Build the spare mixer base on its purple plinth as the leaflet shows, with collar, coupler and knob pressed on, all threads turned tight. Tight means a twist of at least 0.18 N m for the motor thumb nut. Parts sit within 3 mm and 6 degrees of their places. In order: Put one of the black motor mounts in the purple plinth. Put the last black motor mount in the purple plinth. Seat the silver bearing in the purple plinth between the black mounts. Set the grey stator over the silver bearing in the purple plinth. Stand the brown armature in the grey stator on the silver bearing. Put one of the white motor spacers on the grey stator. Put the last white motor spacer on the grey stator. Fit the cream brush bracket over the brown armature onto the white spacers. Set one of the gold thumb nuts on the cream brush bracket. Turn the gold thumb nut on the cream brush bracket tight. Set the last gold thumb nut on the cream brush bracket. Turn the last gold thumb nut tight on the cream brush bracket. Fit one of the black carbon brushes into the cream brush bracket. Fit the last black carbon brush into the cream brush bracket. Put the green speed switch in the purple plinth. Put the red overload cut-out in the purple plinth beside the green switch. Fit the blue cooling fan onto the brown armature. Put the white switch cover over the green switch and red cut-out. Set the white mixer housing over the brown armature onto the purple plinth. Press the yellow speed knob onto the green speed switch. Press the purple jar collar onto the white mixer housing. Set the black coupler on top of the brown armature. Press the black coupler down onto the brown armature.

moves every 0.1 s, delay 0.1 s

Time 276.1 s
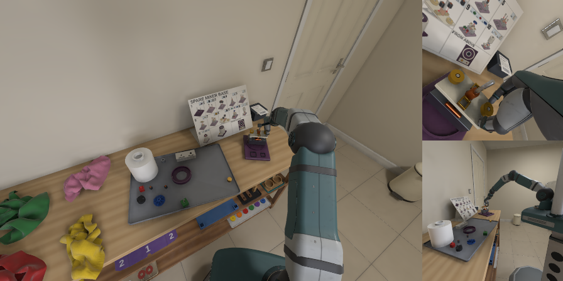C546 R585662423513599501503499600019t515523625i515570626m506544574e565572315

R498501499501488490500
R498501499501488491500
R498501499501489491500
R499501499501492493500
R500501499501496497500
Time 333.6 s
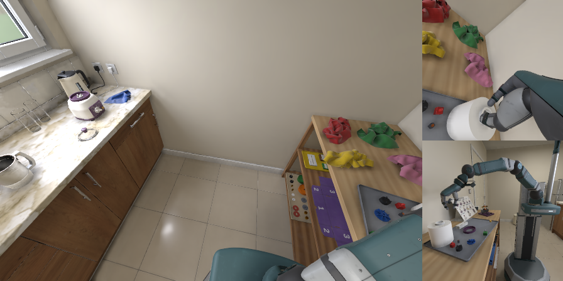C546 R724630314514598485581498559008t515530624i515563625m506543574e614565269

hold
R499514500501501500500t500496500i500504500
R498529498501502501500
R497542498501502502500t500497500
R496550498502503502500
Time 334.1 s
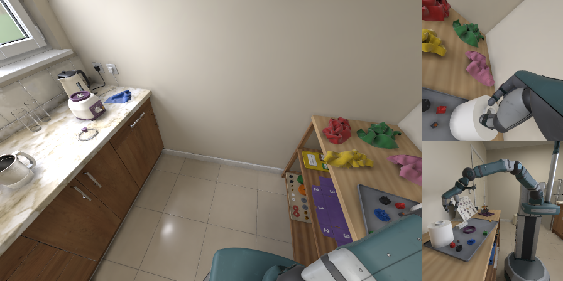C546 R723636314513598486581498558012t515528624i516565625m506544574e615566270

R496554498502504501500
R496553498502503501500
R496550499502503501500
R497547499502503501500
R497538499501502501500
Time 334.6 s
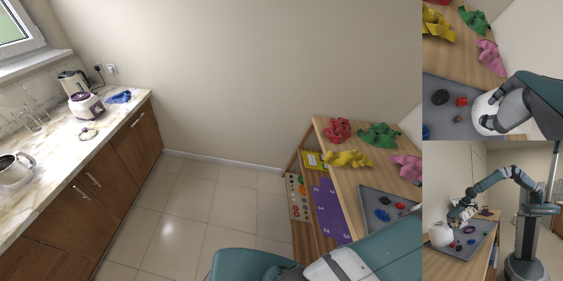C546 R721664313509599489585498553013t515527624i516566625m506544574e619574271

R498528499501501501500
R499515499
hold
hold
R500500500500500500500
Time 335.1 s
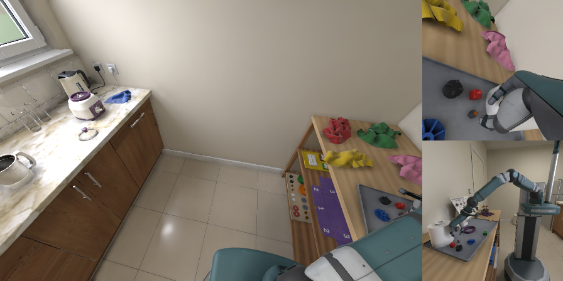C546 R720677313508599490586498551013t515527624i516566625m506544574e622580272

R500502501
R500512501502502501500
R500522501503504501500
R500524500502503501500
R500520500501502501500
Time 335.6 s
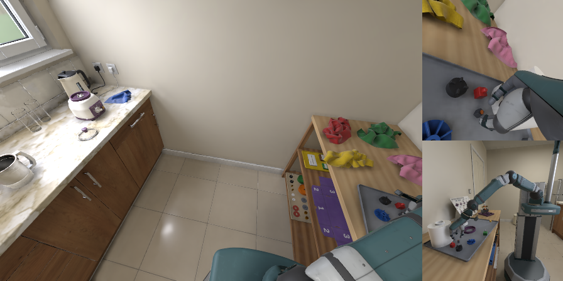C546 R720683313506599492588498548013t515527624i516566625m506544574e624583273

R500511500
hold
R500500500
hold
Rt501506500i500496500
hold
Rt500506500i500495500
